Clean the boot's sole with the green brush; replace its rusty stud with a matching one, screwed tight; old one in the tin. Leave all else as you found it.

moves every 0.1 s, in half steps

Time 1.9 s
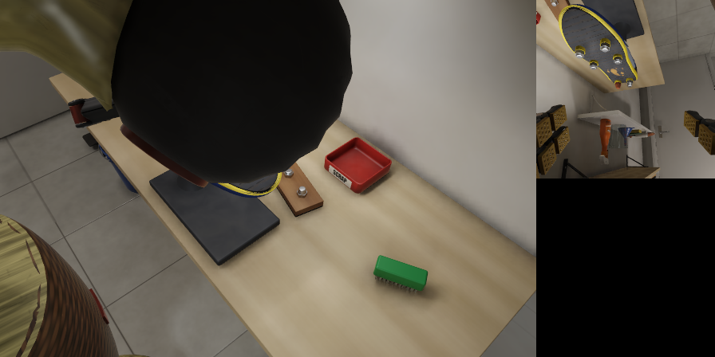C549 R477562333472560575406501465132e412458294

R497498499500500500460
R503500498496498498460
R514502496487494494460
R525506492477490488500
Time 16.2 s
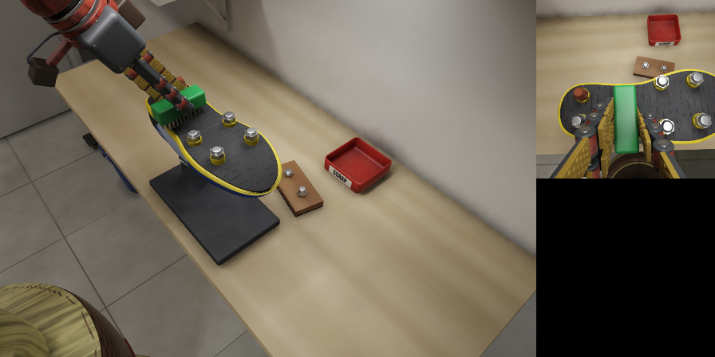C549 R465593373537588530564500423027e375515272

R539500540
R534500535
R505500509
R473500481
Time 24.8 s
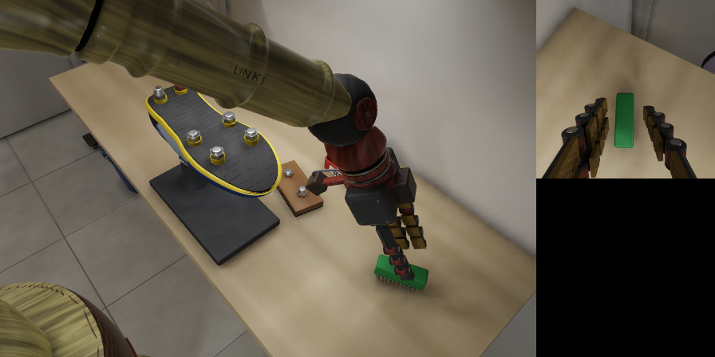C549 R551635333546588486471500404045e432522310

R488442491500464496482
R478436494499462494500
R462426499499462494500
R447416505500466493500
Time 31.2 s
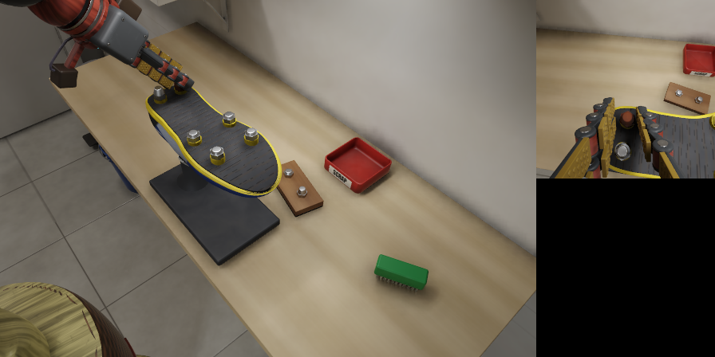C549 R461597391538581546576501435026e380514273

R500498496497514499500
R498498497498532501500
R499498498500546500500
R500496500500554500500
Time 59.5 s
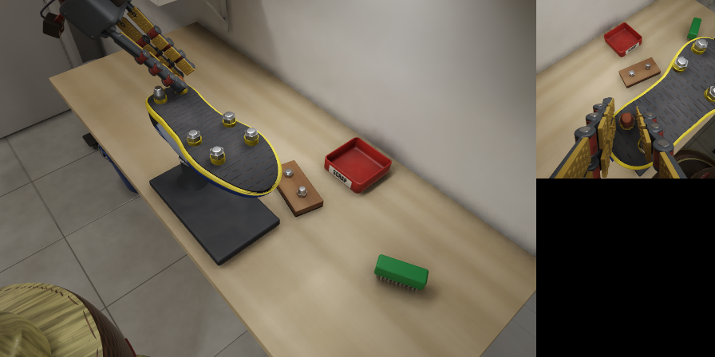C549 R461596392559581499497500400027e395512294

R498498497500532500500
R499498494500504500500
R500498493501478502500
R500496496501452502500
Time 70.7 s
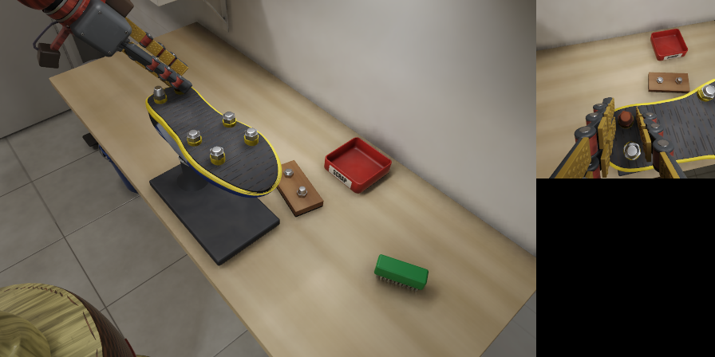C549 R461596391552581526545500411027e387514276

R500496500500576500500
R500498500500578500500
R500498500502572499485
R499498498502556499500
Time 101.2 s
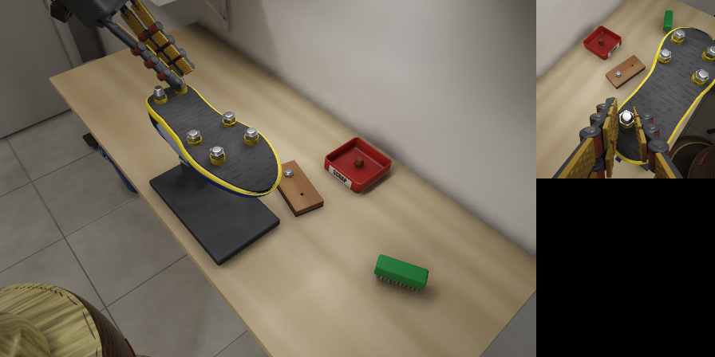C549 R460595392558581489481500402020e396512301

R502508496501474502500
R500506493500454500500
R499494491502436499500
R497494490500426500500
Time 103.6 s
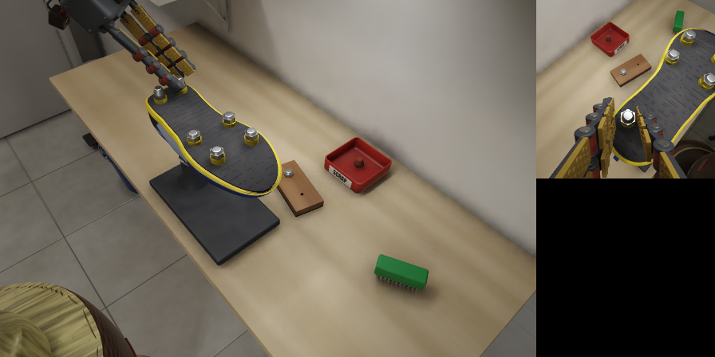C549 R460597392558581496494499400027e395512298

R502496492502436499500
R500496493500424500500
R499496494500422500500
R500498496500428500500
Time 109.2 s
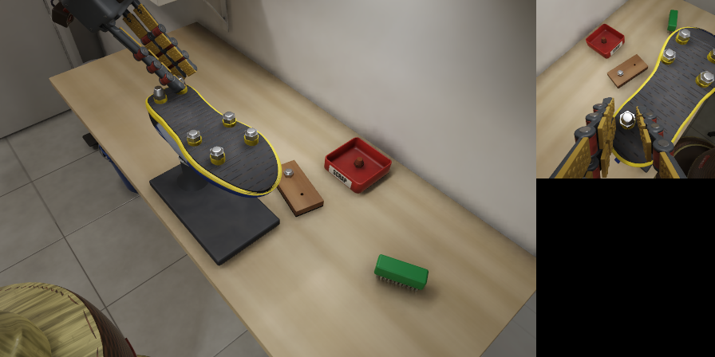C549 R461597392558581492487500401027e396512300

R498496492500454500500
R498496492500436500500
R499496491501426502500
R500498493501424502500
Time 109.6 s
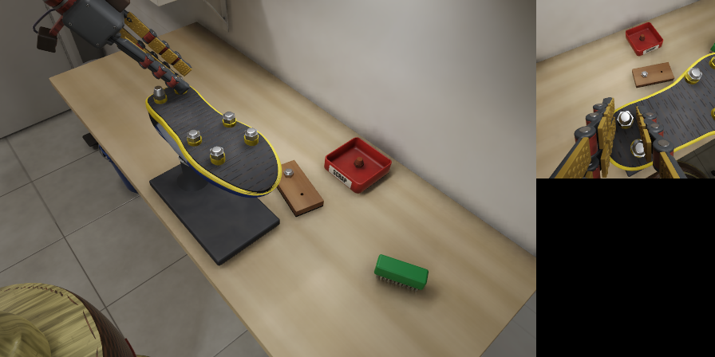C549 R461597391556581515527499404027e391513283

R501498497500428500500
R501496497500438500500
R501496497500446500485
R501496497502456499500
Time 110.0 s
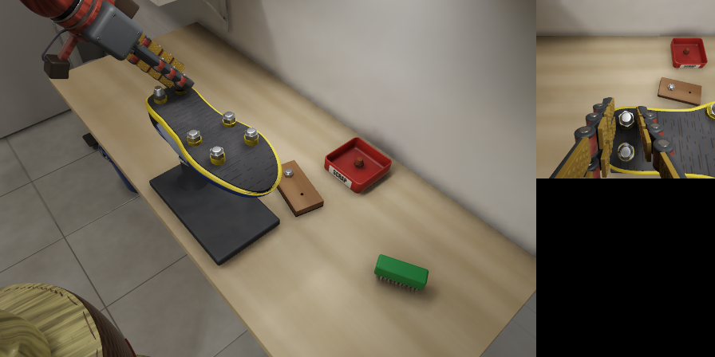C549 R461597391541581541571500429027e383514274

R502498496502470499500
R500496496500494500500
R498496497500518500500
R497496499500538500500
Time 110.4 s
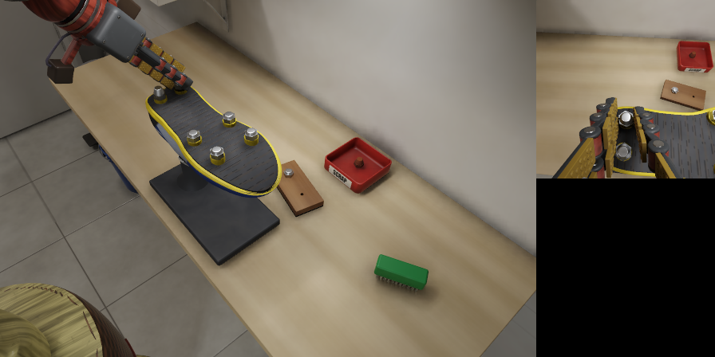C549 R461597391542581541570500428018e382514273

R499496498500548500500
R497496499500556500500
R498496501503568501500
R498496501503578501500
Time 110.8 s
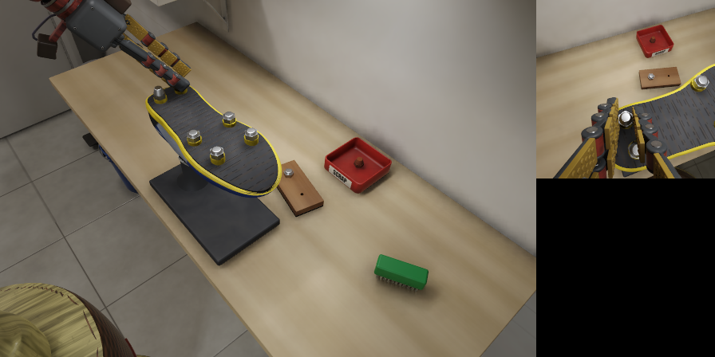C549 R461597391556581517530499405017e390513280

R498496501503578501500
R500496500503570501510
R500496500504550500500
R500496500504530500500
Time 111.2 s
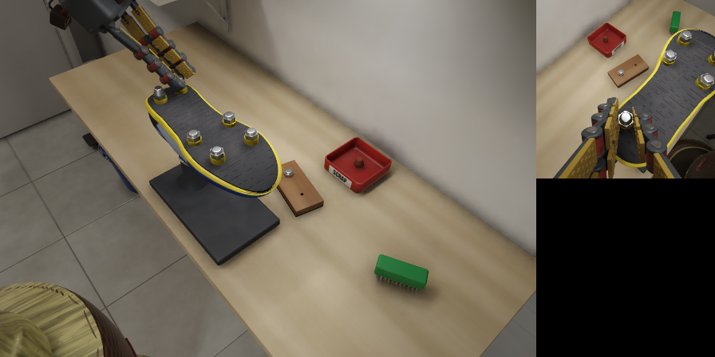C549 R461597392558581491485499401017e396512298

R501496497503502501500
R501496497502478499500
R500496493502452499500
R498496492500434500500
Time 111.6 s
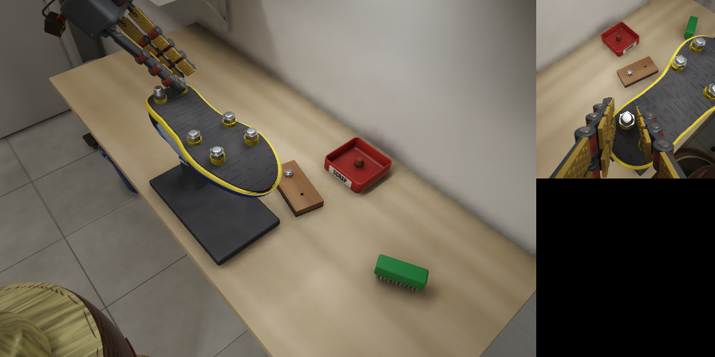C549 R461597392559581504507499400027e394512293

R498496492501426502500
R500498496501422502500
R501498497500428500500
R502498496500438500500
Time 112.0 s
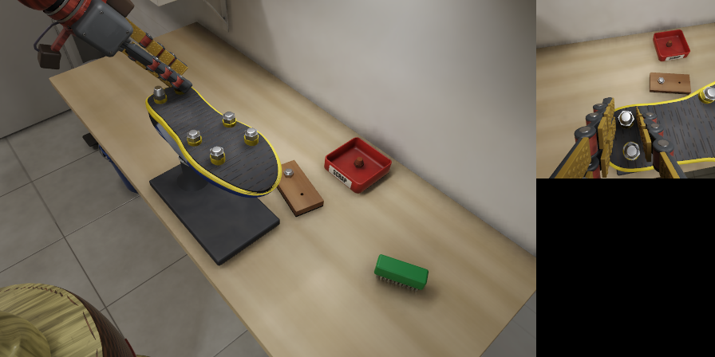C549 R461597391548581533557500418027e387514276

R502498496500448500485
R502496496502458499500
R501496497500472500500
R498496497500496500500
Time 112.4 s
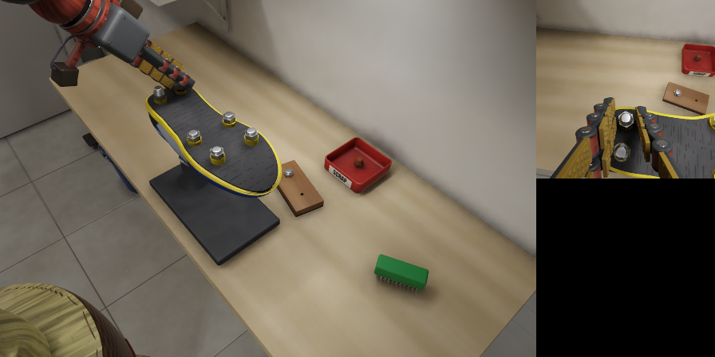C549 R461597391538581545576500435022e381514274

R498496497500520500500
R496498498500538500500
R497496499500550500500
R497496499501558502500
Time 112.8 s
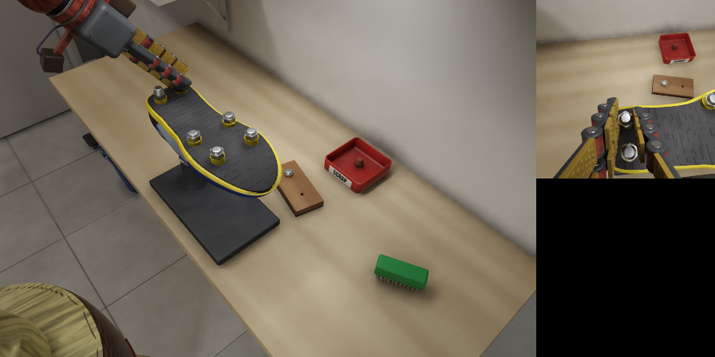C549 R461597391550581531553499416017e385514275

R497496499503568501500
R498496501503574501500
R498496501503574501500
R500496500503568501510
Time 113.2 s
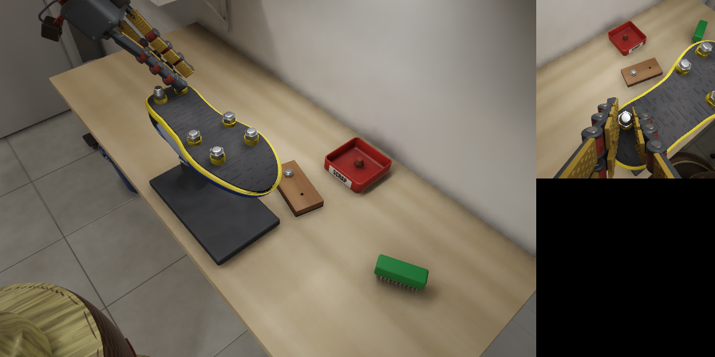C549 R461597392559581500503499400017e394512290

R500496500504552500500
R500496500504532500500
R499496498503504501500
R499496498502478499500
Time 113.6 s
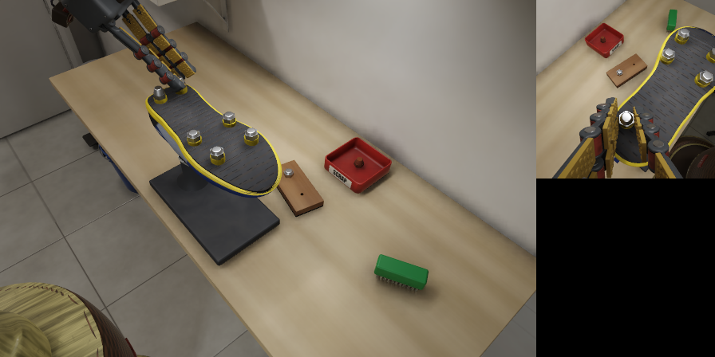C549 R461597392558581492487499401022e396512300

R499496494502452499500
R499496491500434500500
R500496493501424502500
R501498495501422502500
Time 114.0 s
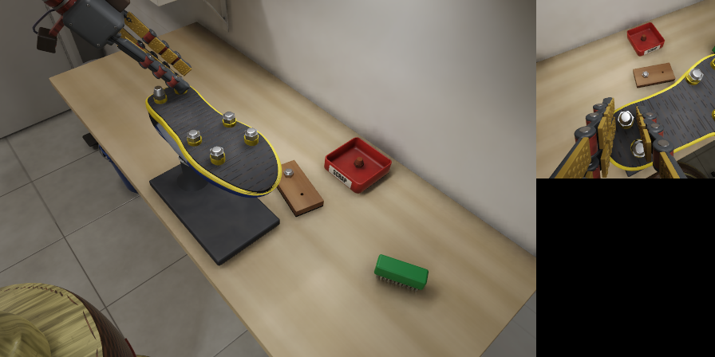C549 R461597391555581520535500406027e391513283

R500498496500430500500
R501498497500438500500
R501496497500446500485
R502496496502458499500
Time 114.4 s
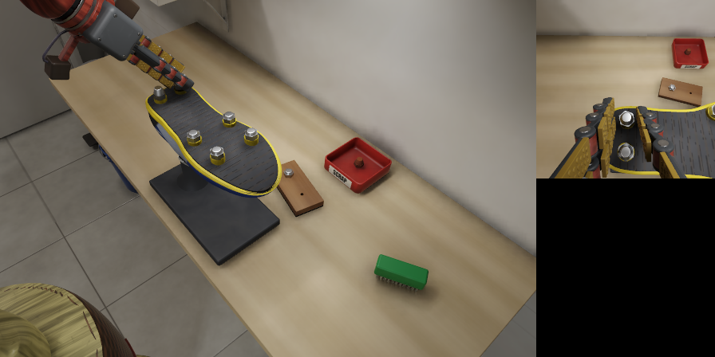C549 R461597391541581541571500430027e383514274

R502496496502474499500
R500496496500496500500
R498496497500520500500
R496498498500538500500
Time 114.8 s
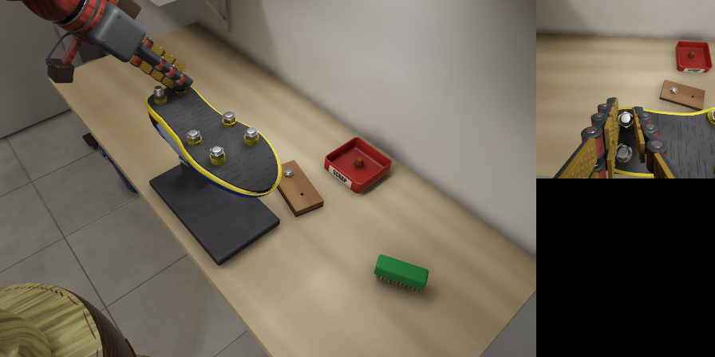C549 R461597391543581540569500428017e382514273

R496498498500548500500
R496496498501558502500
R497496499501568502500
R497496499501574502500
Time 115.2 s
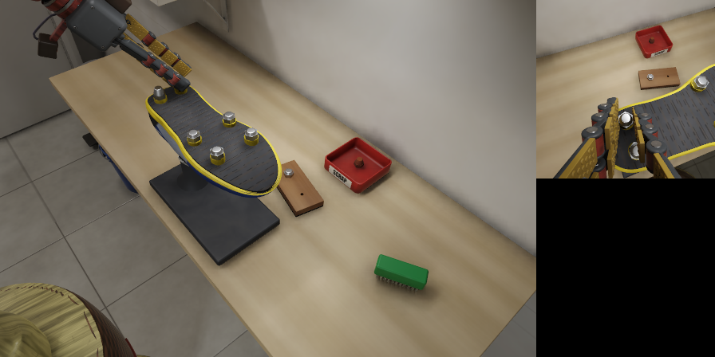C549 R461597391555581521536499407017e390513280

R497496499503576501500
R498496501504570500510
R500496500504552500500
R500496500503534501500
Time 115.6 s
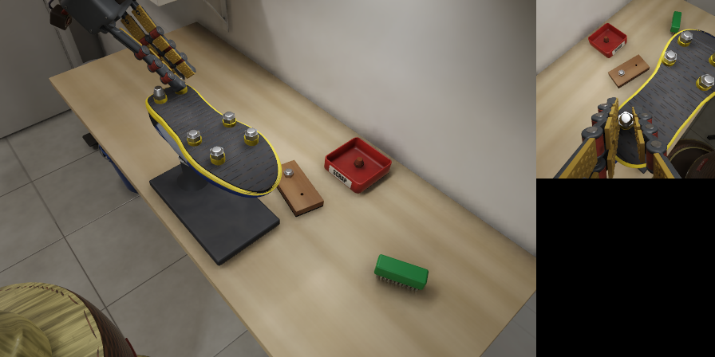C549 R461597392558581492488499401017e396512298

R499496498503516501500
hold
R500496496502500499500
R501498497
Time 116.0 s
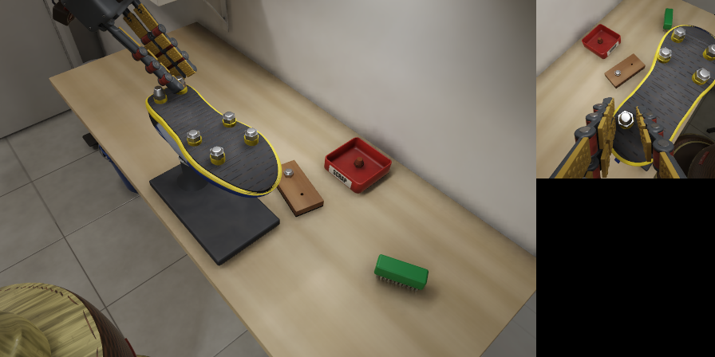C549 R460597392558581489481500402027e396512300

hold
hold
hold
R500496496500498500500
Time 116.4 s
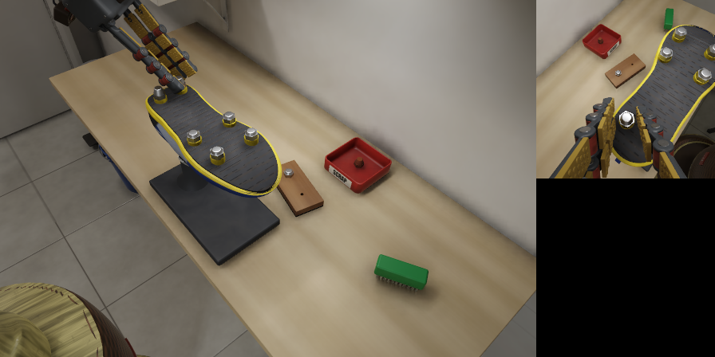C549 R461597392558581489481500402027e396512301

R500496496500488500500
R500496496500476500500
R499496494500456500500
R499496494500436500500
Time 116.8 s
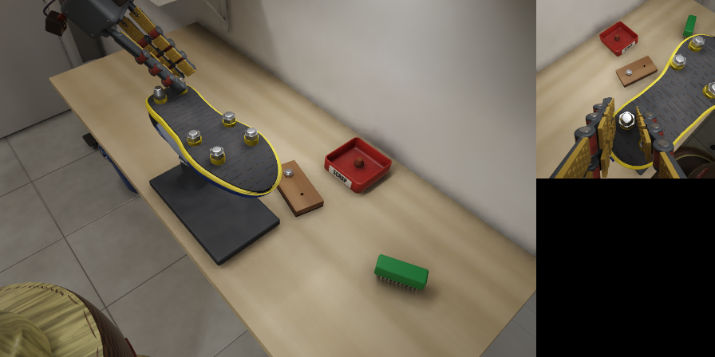C549 R461597392559581499499499400027e394512294

R498496492500426500500
R498496492500422500500
R500498496501428502500
R502498496501438502500
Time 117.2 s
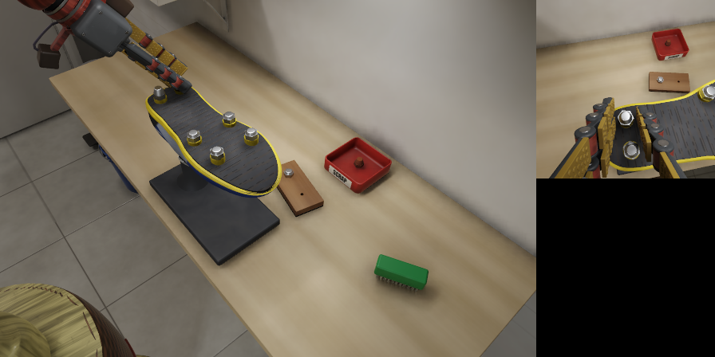C549 R461597391548581533556500417027e387514276

R502496496500446500485
R501496497502458499500
R501496497502470499500
R500496496500494500500
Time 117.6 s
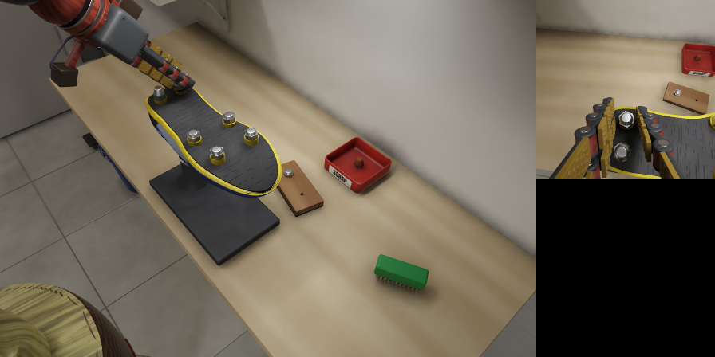C549 R461597391538581545576500435027e381514273

R500496496500518500500
R497498499500536500500
R497498499500548500500
R497498499500558500500
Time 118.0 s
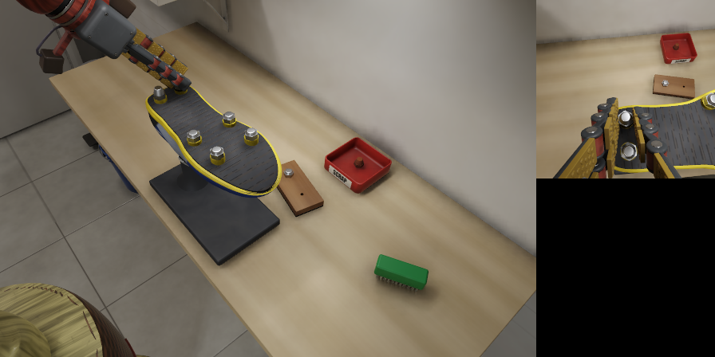C549 R461597391549581532554500416017e385514275

R498496501500568500500
R500496500503576501500
R501496502503576501500
R501496502504570500510
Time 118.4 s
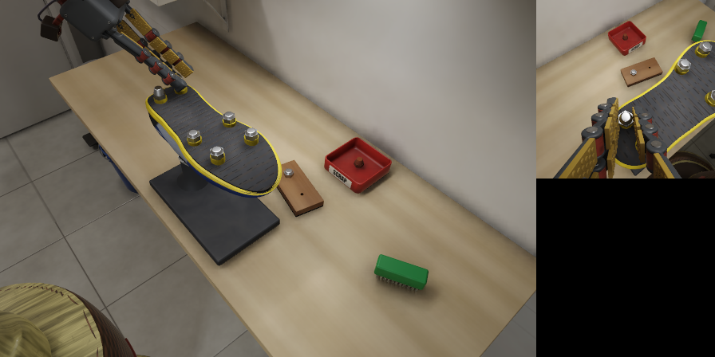C549 R460597392559581500502498400017e394512290

R502496499504552500500
R502496499504530500500
R501496497503502501500
R501496497502478499500
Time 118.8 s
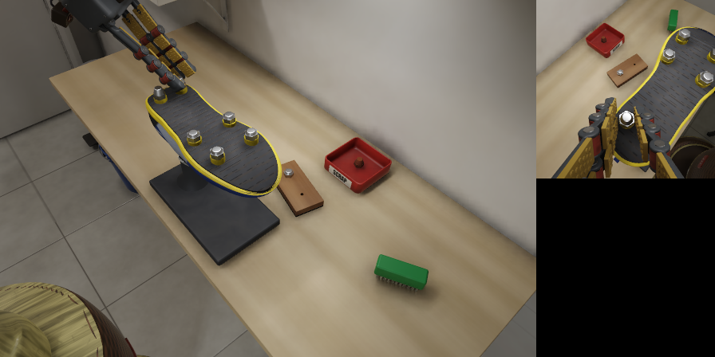C549 R461597392558581492487499401025e396512299

R500496493502454499500
R498496492502434499500
R498496492501424502500
R499498494501422502500
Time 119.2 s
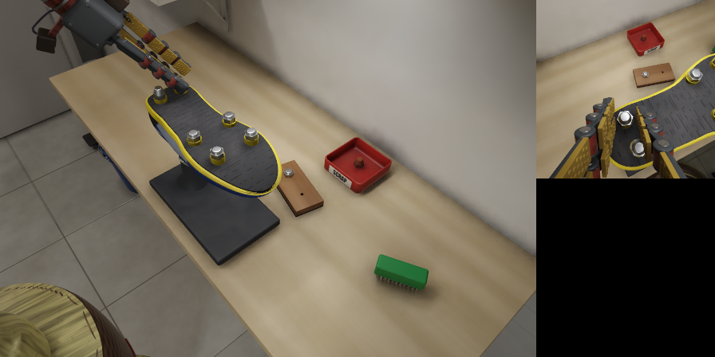C549 R461596391555581520535500406027e391513283

R501498497500430500500
R501498497500438500500
R501498497500446500485
R502496496500458500500
